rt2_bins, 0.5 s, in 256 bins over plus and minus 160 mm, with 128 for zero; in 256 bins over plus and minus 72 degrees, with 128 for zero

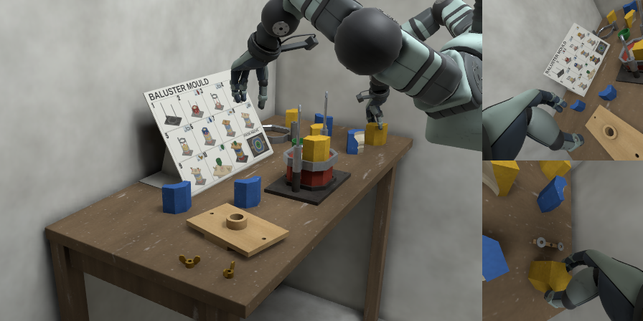R 407 -501 64, -32 -1 -95, 63 -75 -21, 42, tips 13 14 104, 20 68 105, 5 68 105, -8 34 55. L 441 289 323, 1 0 -100, -94 35 -1, 53, tips 13 -7 105, 20 -72 106, 5 -72 105, -8 -34 55. Base. Camera -98 1198 598, 49 -79 -36, -85 -53 0

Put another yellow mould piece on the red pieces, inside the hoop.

0 128 128 128 128 128 128 153 128 131 128 128 122 128 128 122 128 128 128 128 128 128 128 128 128 128 89 128 128 128 128 128 128 128 128 128 128 128 128 128 128 128
